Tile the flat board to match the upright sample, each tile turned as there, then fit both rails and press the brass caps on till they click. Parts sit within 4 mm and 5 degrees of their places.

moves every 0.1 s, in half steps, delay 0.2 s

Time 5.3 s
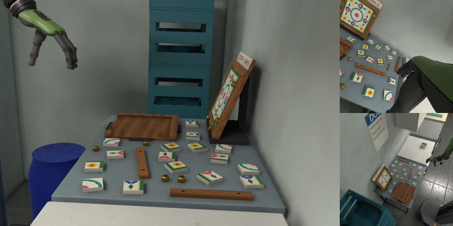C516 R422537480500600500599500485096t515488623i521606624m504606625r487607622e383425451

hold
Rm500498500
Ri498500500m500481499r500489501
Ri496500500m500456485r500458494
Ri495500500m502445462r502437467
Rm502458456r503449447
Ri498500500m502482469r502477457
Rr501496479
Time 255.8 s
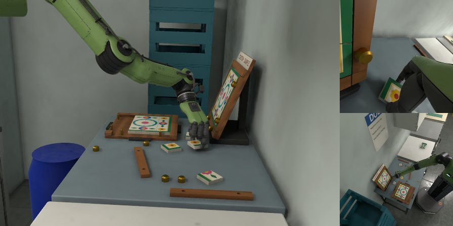C516 R526606526500600499544499410029t515516624i514577625m506544567r490540559e460534506

R494482502498486500500
R490494502498476502500m500501498r500501499
R486498502498468502500
R484498502500464500500
R480498504500462500500m500501499r500501499
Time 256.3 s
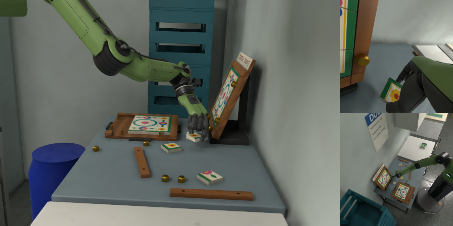C516 R525601527501600497554497416030t515516625i514577625m506544564r490542557e459534500

R478498502500460500500
R478498502498460500500
R476498500500460500500
R476498498500460498500
R474498494500460498500
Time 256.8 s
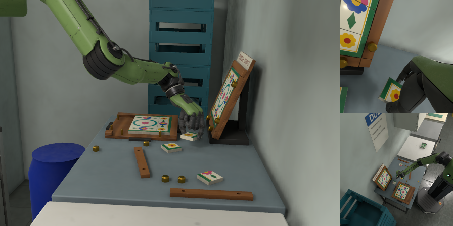C516 R520600527502600496579496439030t515516625i514577625m506546563r490543556e455535487

R474498494500462498500
R472498494500462498500
R472498492502460498500
R470500490500460498500
R472500490500460500500
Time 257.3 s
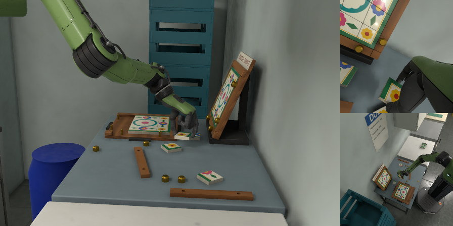C516 R514600525505600497595494470030t515516625i514577625m506546563r490543556e453531473

R472500492500460500500
R470500492502460500500
R470500490500460502500t500522495
R470500490500462502500
R470500490500462504500
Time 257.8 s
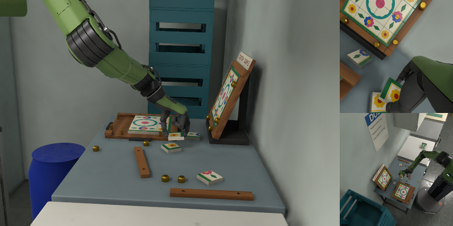C516 R507599523506600500600494506030t515516624i514577625m506546563r490543556e453522460

R470500490500460504500
R468500490498460504500
R468500492498460504500
R468500492498462504500
R470500490498462504500
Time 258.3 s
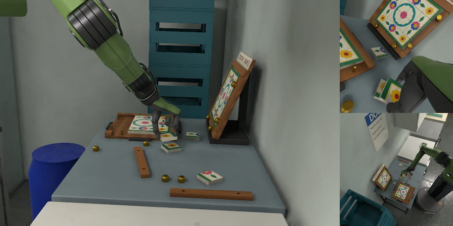C516 R499599521503600500592497539030t514516624i514577625m506546563r490543556e456511453

R470500490498460506500
R470500490498460506500
R470500492498464504500
R474500492498468504500
R480498494500476504500
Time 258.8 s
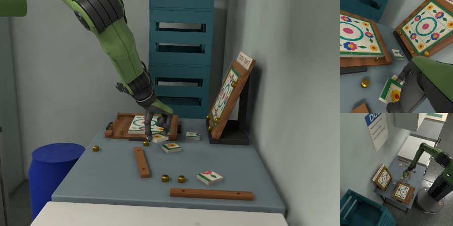C516 R491600519499600499573501569030t514516624i514577625m506546563r490543556e460502450

R490498496500488502500
hold
hold
hold
B500500506
B500500518
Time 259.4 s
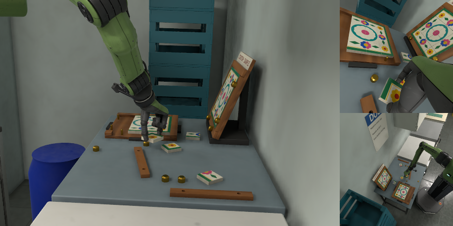C516 R488600518498600499563503578030t514516624i514577625m506546563r490543556e462498450

Rt502522496 B500500533
B500500546
B500500558
R500498504 B500500567
B500500574
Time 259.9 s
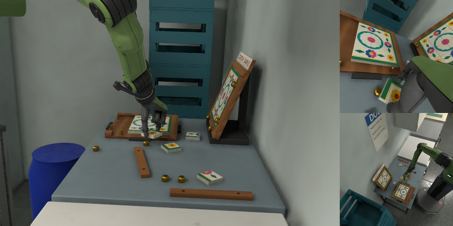C516 R487600530498600498555502584030t514516624i514577625m506546563r490543556e466498458

B500500578
B500500581
R498500499500498500500 B500500580
B500500577
B500500572
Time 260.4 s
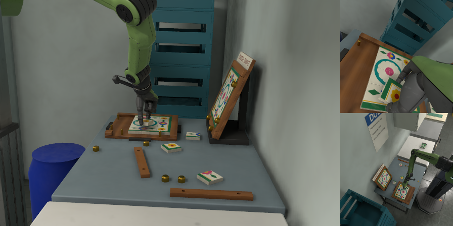C516 R477599564499600498531502595030t514516624i514577625m506546563r490543556e476498487

B500500564
B500500554
B500500542
B500500530
R501500498t503522496 B500500516
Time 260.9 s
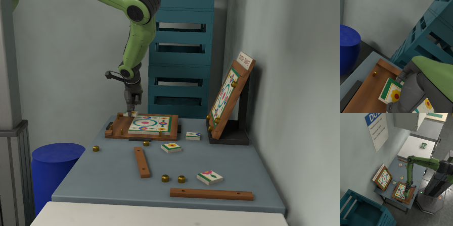C516 R461599589499600498507502600030t514516624i514577625m506546563r490543556e478498516

R501500498500502500500
hold
hold
hold
R500502500
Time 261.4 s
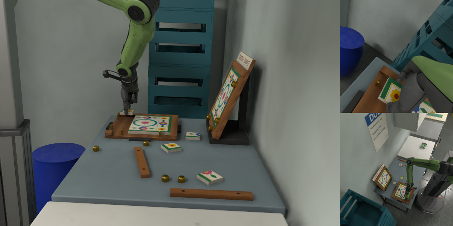C516 R458600593499600497504503600030t515516624i514577625m506546563r490543556e478498522

R497518500505500496500
R494534501509498494500
R494538501508498493500
R497530500505500494500
R503518502
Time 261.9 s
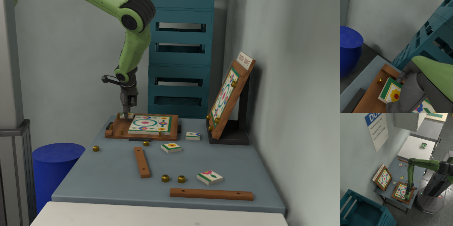C516 R458604593502600501503499600030t515516624i514577625m506546563r490543556e474504518

R509506501501500498500
R509500501
hold
hold
Rt500517497i502483497
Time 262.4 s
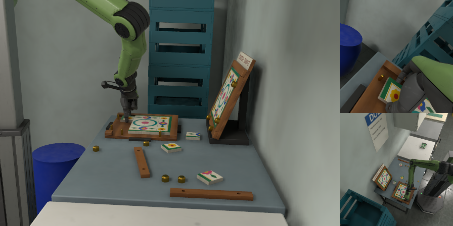C516 R459607593504600503503497600030t515516624i515577625m506546563r490543556e471510515

R503502500t500506499i501494499
Rt500499500i500501500
Rt500498500i499502500
Rt500497500i500503500
Rt500496500i500504500
Rt500494500i500507500m500499505r500498504
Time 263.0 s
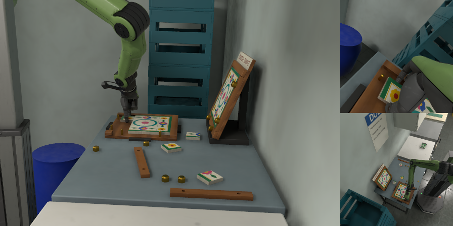C516 R459607593504600503503497600033t516514624i515579625m506546563r490543556e471510515

Rt500496500i500505500m500498507r500497506
Rm500498507r500497507
Rm500500506r500499506
R497498500m500500505
R497490500499500502500t499500500r500501503
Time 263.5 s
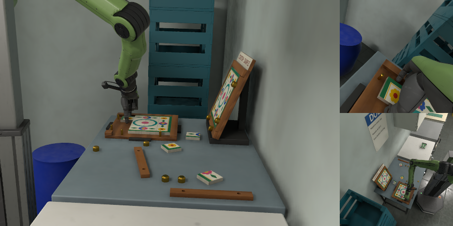C516 R459607593504600503503497600041t516508624i515586625m506543569r490540561e471510515

R497484498497498500500
R498478493494498501500
R498478486492498501500
R494482464486500502500
R491488441480502500500
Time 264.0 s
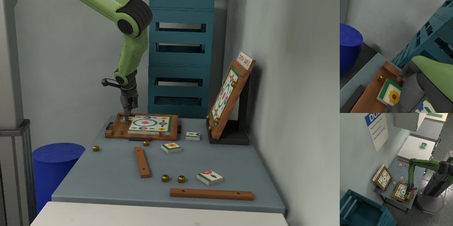C516 R459605592504600501503499600042t515508624i515586625m506543574r490540566e473506517

R488492432478502499500
R487496436482502497500
R491504451488500499500
R496510468495498504500
R502516484501494508500
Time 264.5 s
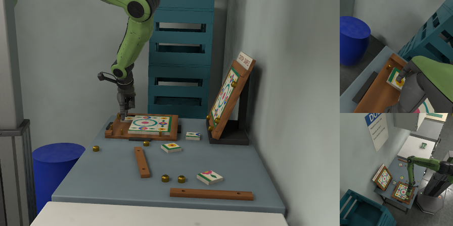C516 R457602579504599487504513599042t515508624i515586625m506543574r490541566e478495519

R504516495504494508500
R504514505506496505500
R502508514508498503500
R502504521507500500500
R501502526507500500500
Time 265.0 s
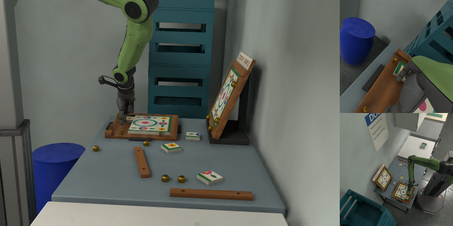C516 R457605575500599487500513599042t515508624i515586625m506543574r490541566e477497515

R499502524506500499500
R499502519506500499500
R499502514
R500500510503502500500
R499500504
